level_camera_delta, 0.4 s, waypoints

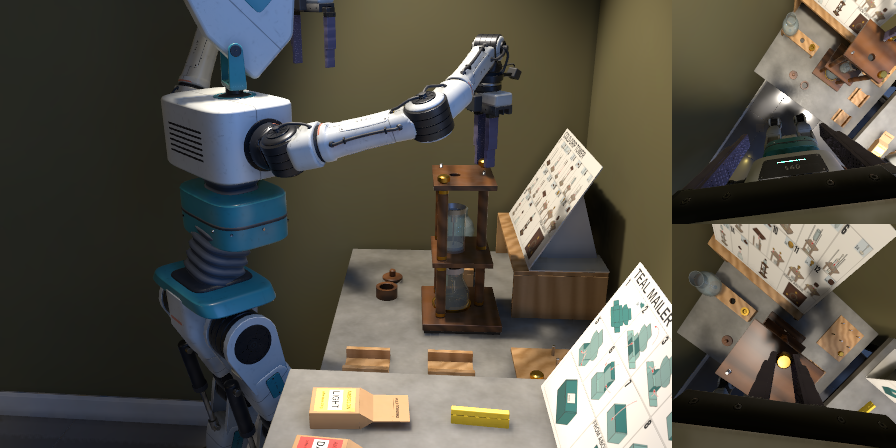R 338 427 1583, 1 100 0, 41 0 -91, 27. L -63 205 1772, 0 100 0, 61 0 -79, 128. Base. Camera 1555, -1 34 94, 100 3 0

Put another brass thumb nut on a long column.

R501502499501500501492 L500500500 B500500500
